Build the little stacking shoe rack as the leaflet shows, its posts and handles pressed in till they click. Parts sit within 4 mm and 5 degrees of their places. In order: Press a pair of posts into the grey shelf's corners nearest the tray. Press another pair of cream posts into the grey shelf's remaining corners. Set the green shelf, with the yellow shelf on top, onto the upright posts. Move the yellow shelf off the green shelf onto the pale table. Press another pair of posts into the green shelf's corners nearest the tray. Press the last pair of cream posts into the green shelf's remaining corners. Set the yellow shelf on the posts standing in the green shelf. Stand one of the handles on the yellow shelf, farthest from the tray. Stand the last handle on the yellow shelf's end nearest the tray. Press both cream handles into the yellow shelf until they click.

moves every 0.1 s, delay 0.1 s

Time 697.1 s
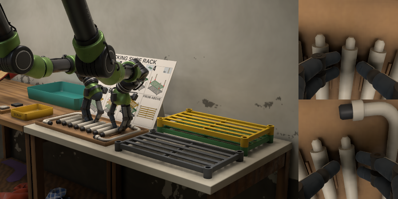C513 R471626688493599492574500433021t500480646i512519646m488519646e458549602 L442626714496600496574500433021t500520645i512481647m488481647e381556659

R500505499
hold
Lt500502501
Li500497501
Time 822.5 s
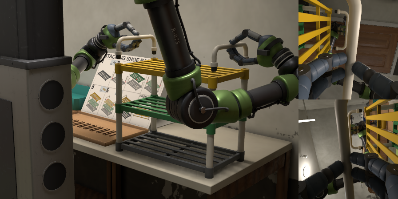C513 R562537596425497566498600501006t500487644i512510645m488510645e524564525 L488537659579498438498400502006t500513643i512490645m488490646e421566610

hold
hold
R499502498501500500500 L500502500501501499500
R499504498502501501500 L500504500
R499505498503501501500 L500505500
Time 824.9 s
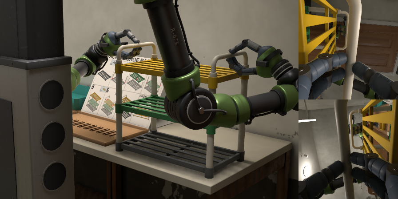C513 R562544596426495567497600504007t500486644i512510645m488511645e523565525 L488544659578498438498400500007t500514644i512490646m488490646e422566610

Rt500497500i500503500m500503500 Lt500503500i500497500m500497500
Rt500497500i500504500m500503500 Lt500503500i500497500m500497500
Rt500497500i500503500m500503500 Li500497500
Ri500504500m500504500 Lt500501500i500496500m500495500
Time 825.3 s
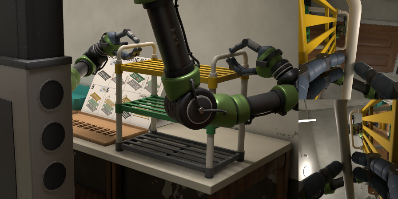C513 R562544596426495567497600504014t500483644i512514646m488514646e523565525 L488544659578498438498400500014t500517644i512486646m488486646e422566610

Rt500498501i500504501m500504501 Lt500501501i500496500
Rm500504501 Lt500502501i500496500m500496500
R500499499t500498501i500503501 L499500500
R502499497 L496500502t500502501i500498501
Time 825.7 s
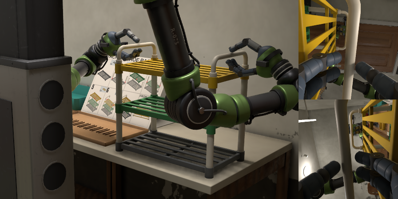C513 R562544596426495567497600504021t500480645i512518646m488518646e523565525 L488544659578498438498400500021t500519645i512482646m488482646e422566610

R506499494 L493499504
R510500491m500501500 L489499507m500499500
R512498489 L487498510
R511492489 L488492509
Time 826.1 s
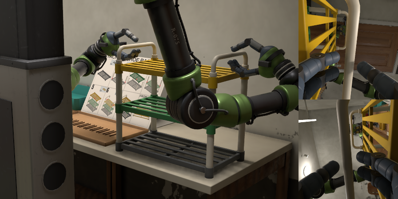C513 R564544594426495567497600504023t500479646i512519647m488519646e525564525 L486544661578498438498400500023t500521645i512480647m488481646e421566612

R508483492 L491483507
R504472497500502500500 L496472502501499500500
R500464504500504500500 L503465497501497500500
R490462516499506499500 L516462488500494501500
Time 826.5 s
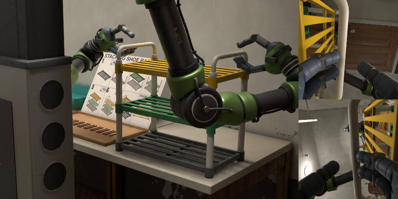C513 R567539592426495567497600504023t500479646i512519647m488520647e527564525 L483539663578498438498400500024t500521645i512480647m488480646e421565614

R480464529498508499500 L530464480500491501500
R470469538498509499500 L541469476500489501500
R465475542499509499500 L547475474500487501500
R461482542499509499500 L548483472500488500500
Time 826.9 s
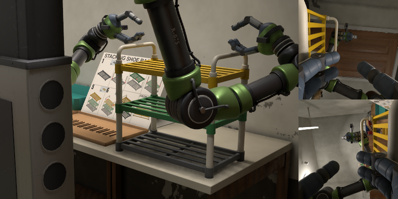C513 R562527600432498573498600502023t500479646i512519647m488520647e523565525 L492527658583500445499400499024t500521645i512480647m488480646e422566609

R460490540499509499500 L547491471500491500500
R464499534499508500500 L541500473500493500500
R470506527500507500500 L533506477500495500500
R480512517500505500500 L521513485
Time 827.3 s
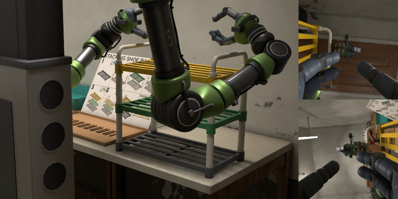C513 R548523616440499580500600500023t500479646i512519647m488520647e513567525 L510524648590501456500400499024t500521645i512480647m488480646e422568600

R489515509 L511515492
R495515503 L504515496
R498513500 L501513498
R499510499 L500511499
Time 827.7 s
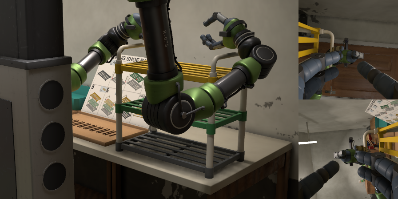C513 R545528620443499582500600501023t500479646i512519647m488520647e510568523 L514529646590500457500400500024t500521645i512480647m488480646e421568597

R499508499 L499508499
R499506499501500501500 L499506499499500499500
R499505499502500502500 L499505499499499497500
R500505499503500503500 L499505499498499496500
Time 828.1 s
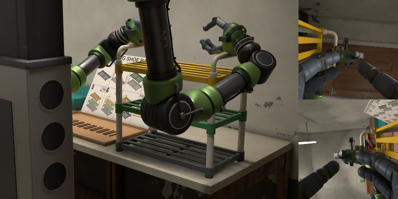C513 R545531619443499582499600501023t500479646i512519647m488520647e509568523 L514531645590500457500400500024t500521645i512480647m488480646e421568597

R500506500505500503500 L500506500497500494500
R500508500506500504500 L500508500496500493500
R500509500507500505500 L500508500496500492500
R500509500507500506500 L500509500
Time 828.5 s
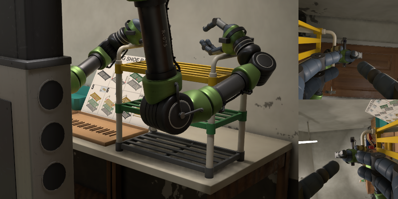C513 R545531619443498582499600502023t500479646i512519647m488520647e510568523 L514531645590498457498400500024t500521645i512480647m488480646e421568597

hold
L501508500495499492500
R500508501
hold
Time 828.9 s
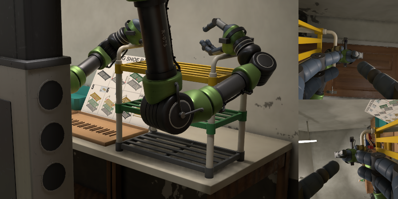C513 R545531619443498582500600502023t500479646i512519647m488520647e510568523 L514532645590499457498400499024t500521645i512480647m488480646e421568597

hold
R500500500506500506500t500492500i500509500m500508500 L500501500495500493500t500509500i500492500m500492500
R500492500505500505500t500483500i500517500m500517500 L500492500496500495500t500517500i500483500m500483500
R502480498503500503500t500478500i500522500m500522500 L498480502497500497500t500522500i500478500m500478500
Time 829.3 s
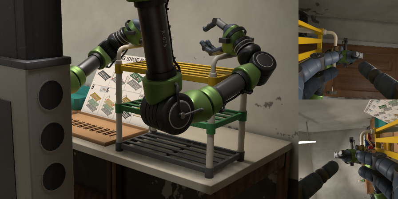C513 R545531619443499582500600501030t500476646i512523647m488523647e510568523 L514531646590499457499400499030t500524646i512477647m488477646e421568597

R505468494501500501500 L493468504499500499500
R515462483500500500500 L481462512500500500500
R526463472 L468463521500501500500
R537467464i500502500 L458468531
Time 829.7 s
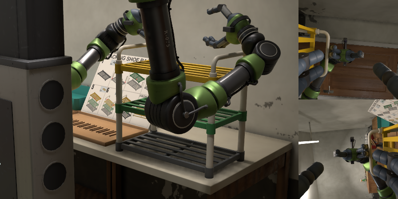C513 R550520615443498582499600501068t500457646i512542647m488542647e513567525 L509520650590499457499400500068t500543646i512458647m488458646e422568601

R542472461501500502500 L454472536499501500500
R543475460 L453476537498501499500
R541477461502500502500 L455478535
R535480465502500502500 L460481530498501499500
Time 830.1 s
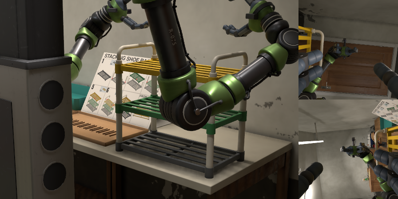C513 R564511602443496582497600502069t500456646i512543647m488542647e523565525 L494512662590498456499400502069t500544646i512458647m488457646e422566611

R529483471 L466483524
R522487478 L475487518
R516491484 L482491513500501500500
R509495491 L489495507
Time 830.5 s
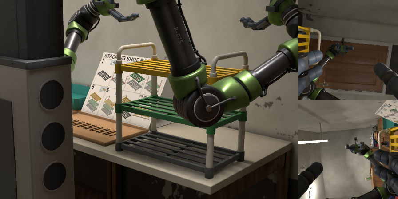C513 R572506594443495582496600504069t500456646i512543647m488542647e528563524 L485507669589497455499400503069t500544646i512458647m488457646e421564617

hold
R500499498
hold
hold
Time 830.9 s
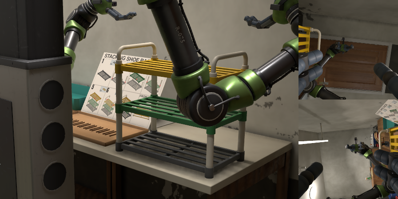C513 R574506593443494582496600504069t500456646i512543647m488542647e530563524 L483506671589498455499400503069t500544646i512458647m488457646e420563619

hold
hold
hold
hold
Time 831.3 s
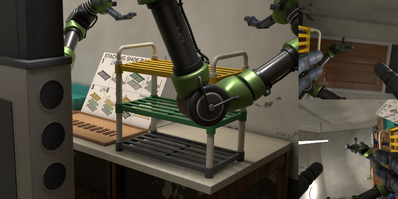C513 R574506593443494582496600504069t500456646i512543647m488542647e530563524 L483506671589498455499400503069t500544646i512458647m488457646e421563619

hold
hold
hold
hold
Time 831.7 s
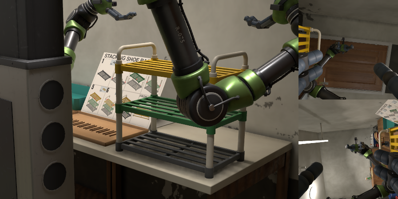C513 R574506593443494582496600504069t500456646i512543647m488542647e530563524 L483506671589498455499400503069t500544646i512458647m488457646e421563619

done
